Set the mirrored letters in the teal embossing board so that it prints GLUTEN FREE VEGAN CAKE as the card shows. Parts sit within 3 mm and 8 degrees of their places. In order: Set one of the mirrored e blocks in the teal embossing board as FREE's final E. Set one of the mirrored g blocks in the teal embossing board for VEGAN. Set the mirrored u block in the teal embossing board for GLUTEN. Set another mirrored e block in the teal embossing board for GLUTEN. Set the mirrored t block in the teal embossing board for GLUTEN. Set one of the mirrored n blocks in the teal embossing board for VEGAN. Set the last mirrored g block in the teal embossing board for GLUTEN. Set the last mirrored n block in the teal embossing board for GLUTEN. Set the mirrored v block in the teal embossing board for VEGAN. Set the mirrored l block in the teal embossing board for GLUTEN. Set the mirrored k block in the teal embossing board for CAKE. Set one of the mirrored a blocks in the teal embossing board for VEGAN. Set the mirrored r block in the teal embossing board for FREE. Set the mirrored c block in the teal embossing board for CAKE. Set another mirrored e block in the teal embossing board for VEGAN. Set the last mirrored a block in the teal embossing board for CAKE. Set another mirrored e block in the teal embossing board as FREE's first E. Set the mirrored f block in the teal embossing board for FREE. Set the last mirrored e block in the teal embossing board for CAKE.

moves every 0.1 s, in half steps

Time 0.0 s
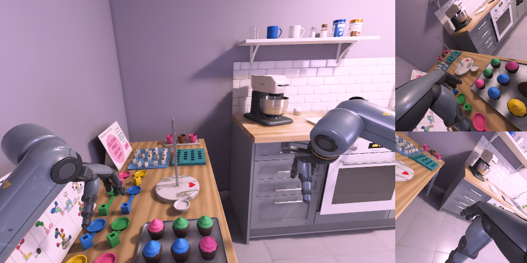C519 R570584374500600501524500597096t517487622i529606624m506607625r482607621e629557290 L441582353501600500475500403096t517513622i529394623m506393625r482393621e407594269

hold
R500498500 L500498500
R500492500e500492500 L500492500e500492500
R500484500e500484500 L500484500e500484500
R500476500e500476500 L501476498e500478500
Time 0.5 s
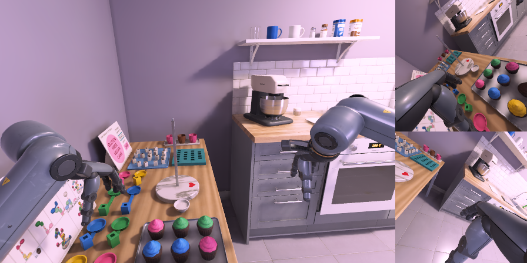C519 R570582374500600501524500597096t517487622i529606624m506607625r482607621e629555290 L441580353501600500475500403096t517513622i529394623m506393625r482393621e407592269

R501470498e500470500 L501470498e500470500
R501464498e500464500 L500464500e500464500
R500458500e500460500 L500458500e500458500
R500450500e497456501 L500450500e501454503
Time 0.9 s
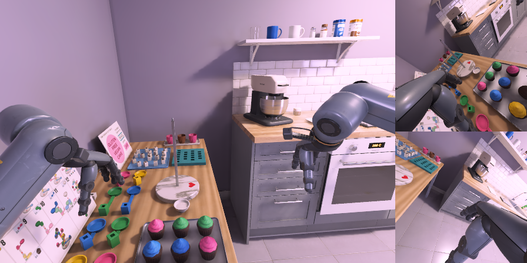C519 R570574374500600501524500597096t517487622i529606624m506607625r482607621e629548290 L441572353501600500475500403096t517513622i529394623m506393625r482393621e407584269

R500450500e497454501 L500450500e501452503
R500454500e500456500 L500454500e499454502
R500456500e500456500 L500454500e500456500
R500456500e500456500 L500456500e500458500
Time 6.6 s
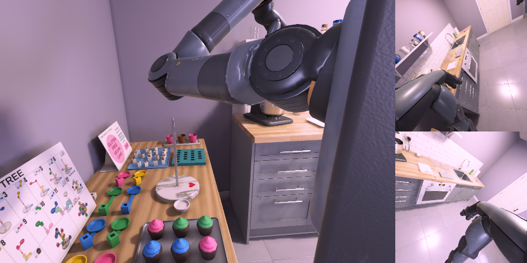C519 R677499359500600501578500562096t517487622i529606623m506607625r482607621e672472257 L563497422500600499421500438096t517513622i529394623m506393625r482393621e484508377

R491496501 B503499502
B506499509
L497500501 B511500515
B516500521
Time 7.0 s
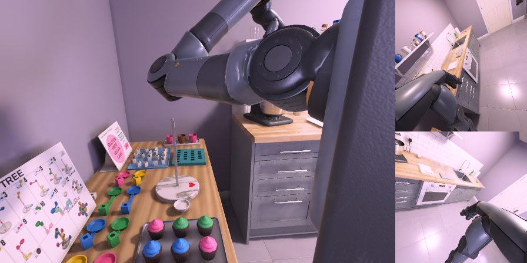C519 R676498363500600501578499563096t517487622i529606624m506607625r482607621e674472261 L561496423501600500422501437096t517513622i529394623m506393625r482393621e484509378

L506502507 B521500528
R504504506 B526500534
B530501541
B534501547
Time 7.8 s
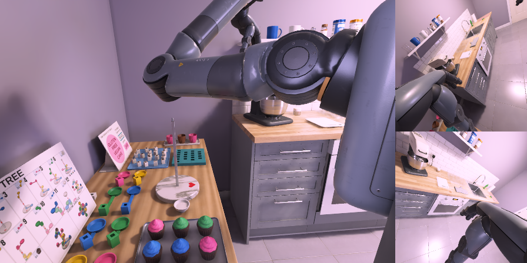C519 R673498405500600501562499579096t517487622i529606624m506607625r482607621e693472310 L546496439501600500438500422096t517513622i529394623m506393625r482393621e480509377

B553504570
B556504573
B558505576
L496500500 B561505577
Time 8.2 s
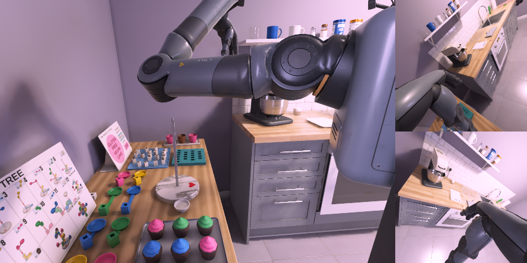C519 R657498447500600501542500591096t517487622i529606623m506607625r482607621e699472354 L526497450501600500458500409096t517513622i529394623m506393625r482393621e477509375

B563505580
B565506581
R497500501 B567506583
B568506583
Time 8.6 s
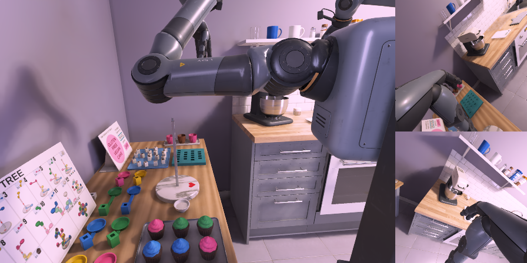C519 R631498486499600501518500598096t517487622i529606623m506607625r482607621e695472407 L503496457501600500481500402096t517513622i529394623m506393625r482393621e474509372

B569506583
B569506585
B569506585
B569506585
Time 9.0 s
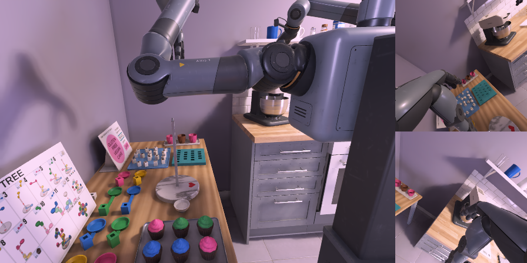C519 R594499520499600500493500600096t517487622i529606623m506607625r482607621e676472459 L478497459501600500507500400096t517513622i529394623m506393625r482393621e472509369

B569506585
B567506583
B566506581
B565506579
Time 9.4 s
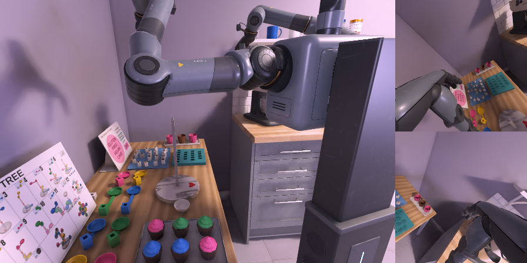C519 R550499542499600500467500595096t517487622i529606623m506607625r482607621e645472504 L454497454501600500532500405096t517513622i529394623m506393625r482393621e471509365

B563506577
B561505574
B559505570
B556505567
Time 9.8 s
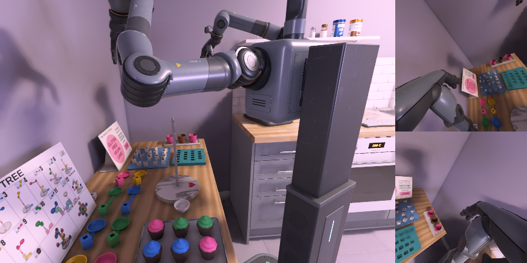C519 R512499552499600500449500586096t517487622i529606623m506607625r482607621e608472537 L436497445501600501551500414096t517513622i529394623m506393625r482393621e470509362

L501500498 B553505565
B550504559
R502498496 B546503553
B542503548
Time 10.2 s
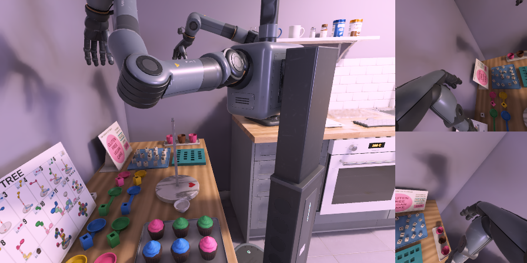C519 R469499552499600500431500572096t517487622i529606623m506607625r482607621e572472557 L418497432501600501569500427096t517513622i529394623m506393625r482393621e471509358

L503498499 B539503543
B535502538
R503498499 B530502531
L502500501 B526501525
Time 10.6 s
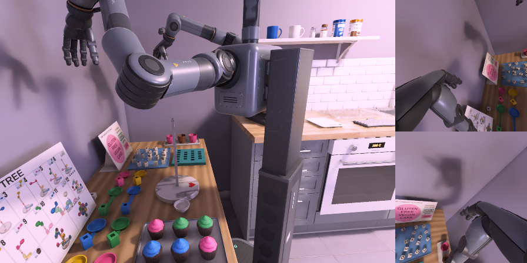C519 R443499548499600500422500562096t517487622i529606623m506607625r482607621e544472567 L409497422501600501578500437096t517513622i529394623m506393625r482393621e472509356

L504498500 B521501520
R504498500 B516501514
R506498502 L506498502 B512501511
R506498500 B508501507
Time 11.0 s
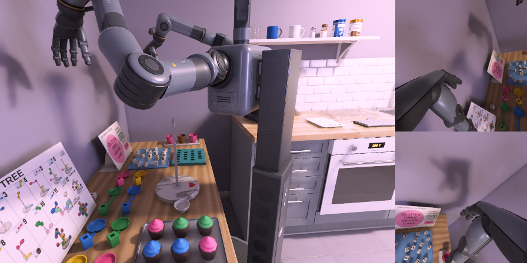C519 R433499546500600500418500558096t517487622i529606623m506607625r482607621e531472571 L405497418501600501581500442096t517513622i529394623m506393625r482393621e471509356

hold
B500501506
L503498497 B499501516
B500501530
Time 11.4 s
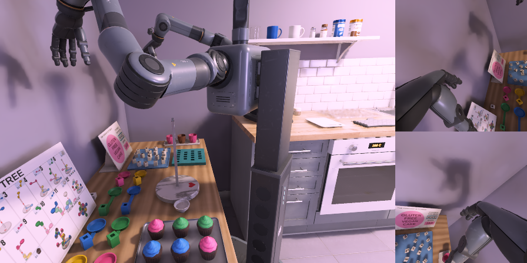C519 R431498545499600500417500556096t517487622i529606623m506607625r482607621e529472571 L405497417500600501582500443096t517513622i529394623m506393625r482393621e472509355

R498500495 L500500494 B500501542
B500501551
B500501558
B500501564
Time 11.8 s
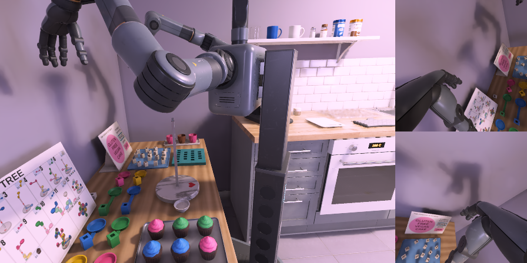C519 R418499526499600500410500544096t517487622i529606623m506607625r482607621e513472566 L412497396500600501590500456096t517513622i529394623m506393625r482393621e487509345

R503498499 L503498499 B499501569
B499501574
B499501579
B499501581
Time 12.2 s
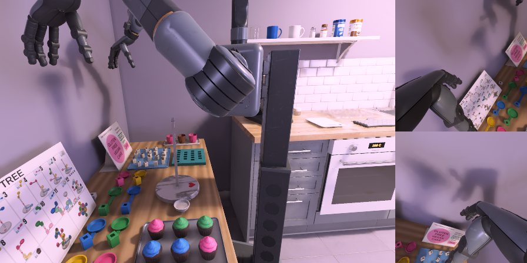C519 R408498501499600499404500527096t517487622i529606623m506607625r482607621e490472556 L426496371500600501596500473096t517513622i529394623m506393625r482393621e512509334

R499500497 L501502498 B499501581
B499501580
B498501577
B498501572
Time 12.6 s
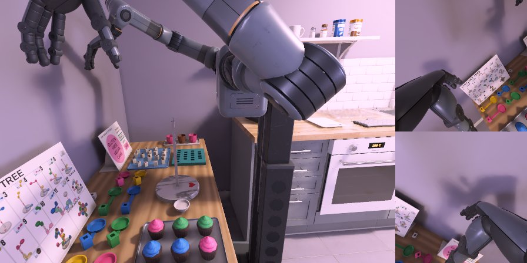C519 R401499465500600500400500503096t517487622i529606623m506607625r482607621e468472538 L449497343500600501600500497096t517513622i529394623m506393625r482393621e542509328

B499501566
B499501559
R499500502 B499501550
R498500504 L497498503 B499501541
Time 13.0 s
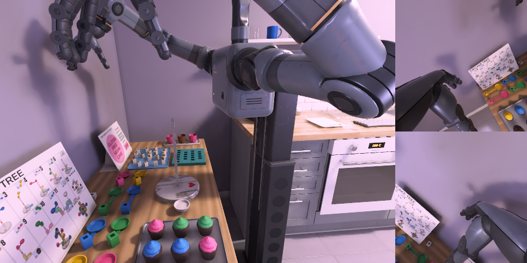C519 R402498436500600500401500484096t517487622i529606623m506607625r482607621e454472522 L473497326500600501599500516096t517513622i529394623m506393625r482393621e565509329

B499501531
R500500504 L498498504 B499501520
B499501510
R498500506 L497500503
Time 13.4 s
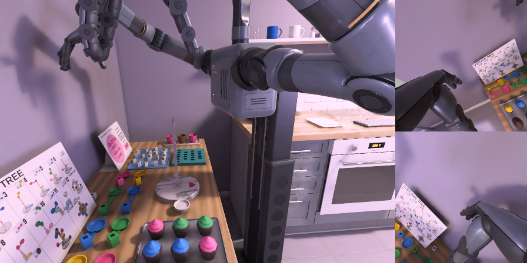C519 R405498424500600499403499475096t517487622i529606623m506607625r482607621e450472516 L484497320499600501597500524096t517513622i529394623m506393625r482393621e574509330

hold
hold
hold
hold
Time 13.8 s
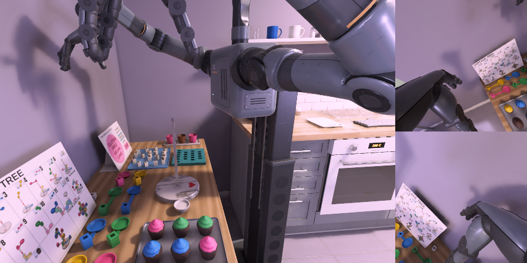C519 R404498425500600499403500476096t517487622i529606623m506607625r482607621e450472516 L484497321500600501597500524096t517513622i529394623m506393625r482393621e574509330

B500500500
Rm500496500
Rm500476498r501485501
Rm500450481r504457493
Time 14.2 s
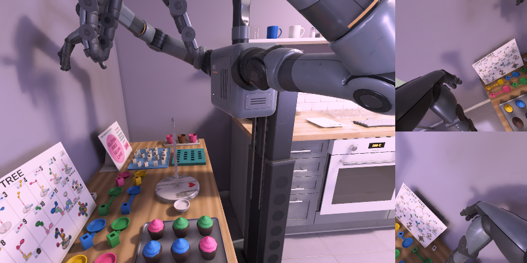C519 R404498425500600499403500476096t517487622i529606623m506600625r482604622e450472516 L484497321500600501597500524096t517513622i529394623m506393625r482393621e574509330

Ri500499500m500444457r505438466
Rm500464457r503451449
Rm500486473r501477457
Rm500497491r500495479
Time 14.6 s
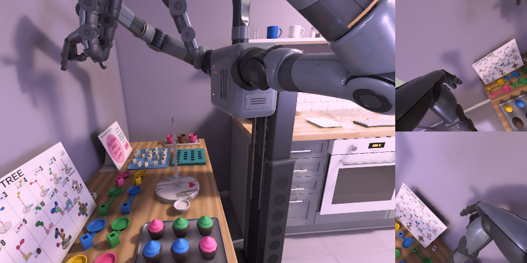C519 R404498425500600499403500476071t517487622i529605624m506545583r487541581e450472516 L484497321500600501597500524096t517513622i529394623m506393625r482393621e574509330

Rm500499495r500499493
Rm500500496r500500496
R499502502498500499500
R501506503495504496500
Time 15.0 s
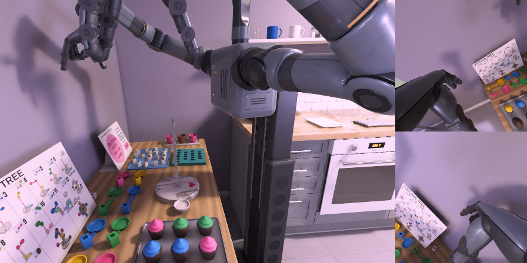C519 R404498425500600499403500475071t517487622i529605624m506544576r487540568e450472516 L484497321500600501597500524096t517513622i529394623m506393625r482393621e574509330

R501514503490508492500
R502524505484512487500
R501534509478518480500e500516526
R502540512472526473500e502516531
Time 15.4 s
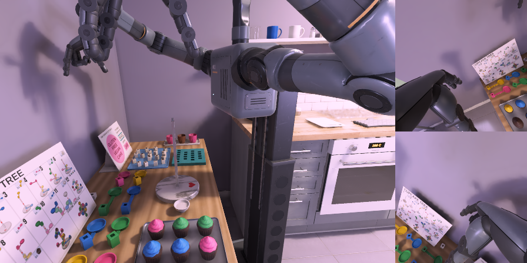C519 R405502425507599490402505482071t517487622i529605624m506544575r487540567e450475520 L484497320500600501597500524096t517513622i529394623m506393625r482393621e574509330

R505544515468532467500e501526535
R506548517465536464500e502534542
R507552520461544458500e506534548
R508554523458552450500e510538554
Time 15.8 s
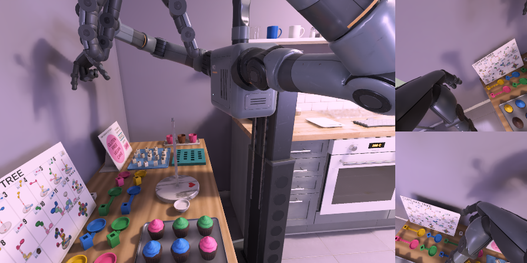C519 R407513427526587458405532506071t517487622i529605624m506544575r487540567e451481529 L484497320500600501597500524096t517513622i529394623m506393625r482393621e574509330

R506554528455560445500e515540558
R505554535458566440500e521542560
R503552540458574433500e527538561
R500552548459580427500e534536564
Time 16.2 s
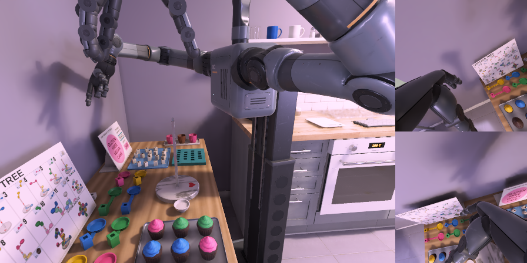C519 R407524433527553420439574528071t517487622i529605624m506544575r487540567e455489541 L484497321500600501597500524096t517513622i529394623m506393625r482393621e574509330

R497554555461586421500e541532564
R494558562463592416500
R492560572467596411500
R491562581468598409500
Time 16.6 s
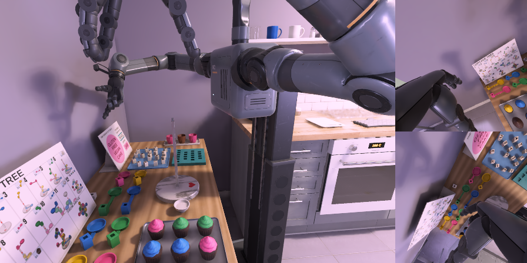C519 R404535446487522403514597520071t517487622i529605624m506544575r487540567e465496555 L484497321500600501597500524096t517513622i529394623m506393625r482393621e574509330

R494568588471600406500
R500572595474602405500
R504574601477602404500
R511576604478602407500
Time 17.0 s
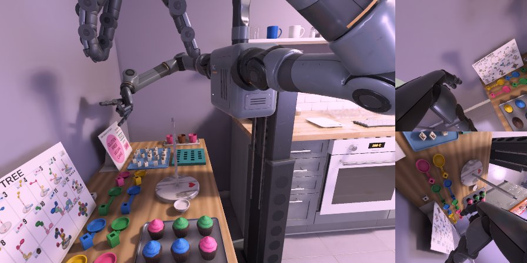C519 R402550467437532429570563466071t517487622i529605624m506544575r487540567e478496565 L484497321500600501597500524096t517513622i529394623m506393625r482393621e574509330

R520576605479602409500
R527576604480600412500
R532570602480598416500
R538566598482594422500
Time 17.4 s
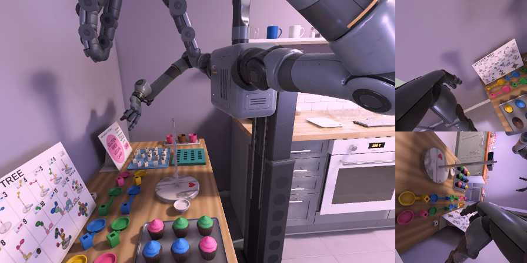C519 R407568492434570473546510412071t517487622i529605624m506544575r487540567e489491570 L484497321500600501597500524096t517513622i529394623m506393625r482393621e574509330

R544560594484590429500
R544552587485586436500
R545546579487580443500
R544540572490572451500
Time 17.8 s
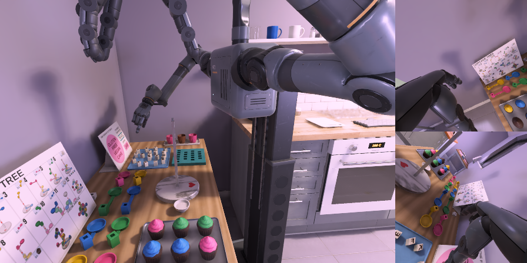C519 R416579510462592495490490401071t517487622i529605624m506544575r487540567e498485572 L484497321500600501597500524096t517513622i529394623m506393625r482393621e574509330

R541534564493564458500
R536528554493556465500
R532522543495546470500e510478496
R527516535496536477500
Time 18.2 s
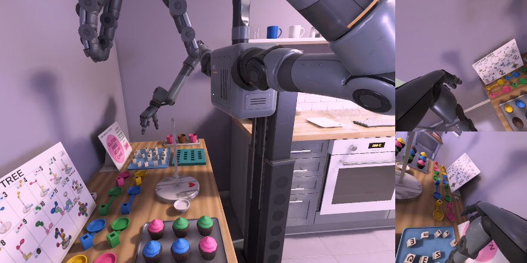C519 R427587524492600499441495419071t517487622i529605624m506544575r487540567e502481571 L484497321500600501597500524096t517513622i529394623m506393625r482393621e574509330

R520512525500526485500
R509504515499516491500
R504502506
hold
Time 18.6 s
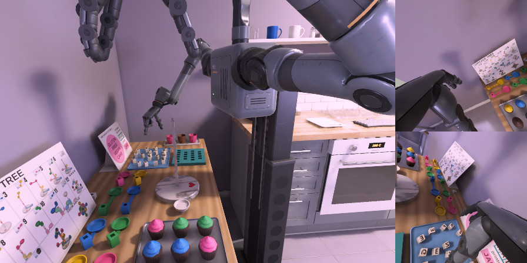C519 R430589528500600499430499428071t517487622i529605624m506544575r487540567e503479571 L484497321500600501597500524096t517513622i529394623m506393625r482393621e574509330

hold
hold
R500504500t500504501i499491501
R500510500500498500500t500510502i499485502
R500514500t500511501i499484501
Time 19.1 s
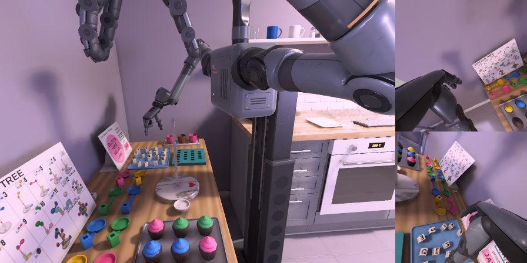C519 R430590528500600499431500428066t517489623i528600624m506544575r487540567e502480571 L484497321500600501597500524096t517513622i529394623m506393625r482393621e574509330

R499516502502496501500t500512500i499487500
R499518502501494503500t500512500i499489500
R501522503499494502500t500513500i499488500
R501526503500494500500t500514500i499488500
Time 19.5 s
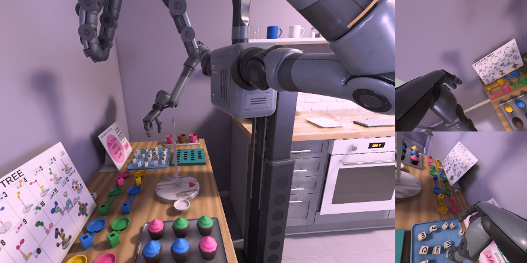C519 R430593528500600499433499426042t517504623i527582625m506544575r487540567e501483572 L484497321500600501597500524096t517513622i529394623m506393625r482393621e574509330

R501532503502494501500t500512500i499489500
R501536503502492501500t500510500i500495500
R500538504500492500500t500508500i500496500
R498540504500492500500t500498500i500496499
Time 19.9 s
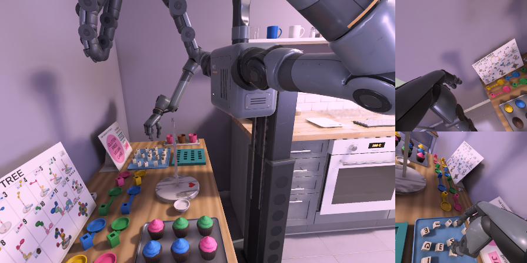C519 R430602529500600500438500422021t517520624i526571625m506544575r487540567e498489573 L484497321500600501597500524096t517513622i529394623m506393625r482393621e574509330

R498542504502492501500t500507499i499487497m500500498r500500498
R500544504501492503500t500502500i500499500m500500499r500500499
R500544504499492502500t500507499i500496499
R501540503500492500500t500501500i501507501m500500501r500500501
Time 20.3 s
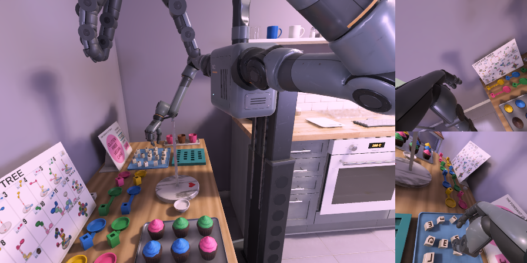C519 R430610530499600500442500418014t517523623i525564624m506544574r487540566e495497573 L484497321500600501597500524096t517513622i529394623m506393625r482393621e574509330

R501538503502492501500
R501536503502494501500
R501534503500494500500
R499528502500496500500i500500501
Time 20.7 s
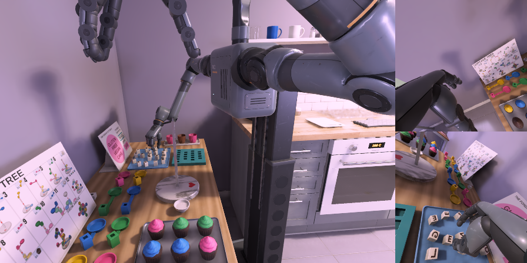C519 R430619530499600501447500415016t517524623i526569624m506544575r487540567e493503573 L484497321500600501597500524096t517513622i529394623m506393625r482393621e574509330

R500524500502496501500
R500520500
R499516502499498502500
R500514500
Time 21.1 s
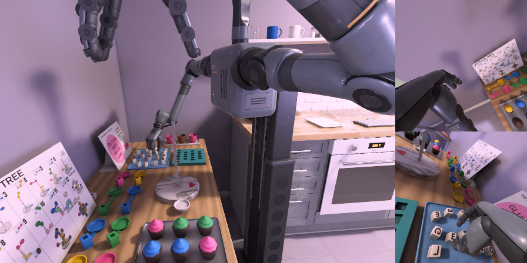C519 R430624530498600501449500414016t517524623i526569625m506544575r487540567e492507573 L484497321500600501597500524096t517513622i529394623m506393625r482393621e574509330

R502512501500500500500
R500506500
hold
hold
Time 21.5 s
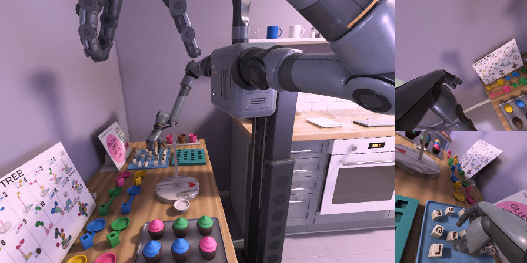C519 R430625530498600501449500414016t517524623i526569625m506544575r487540567e492509573 L484497321500600501597500524096t517513622i529394623m506393625r482393621e574509330

hold
R502512501500498500500t500504501i500494500
R502526501500496500500
R502528501t500504500i500493499
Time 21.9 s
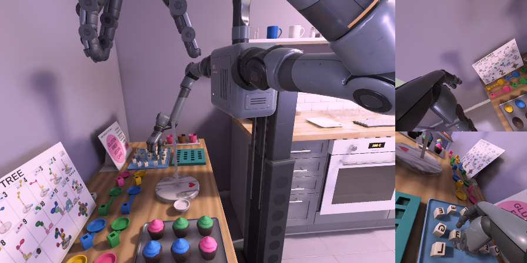C519 R430628530498600501450500413012t517526624i525565625m506544575r487540567e491511572 L484497320500600501597500524096t517513622i529394623m506393625r482393621e574509330

R499520502t500506500i500493500
R499510502
R500504500t500501500i500499500
Rt501505498i500495497m500500499r500500499
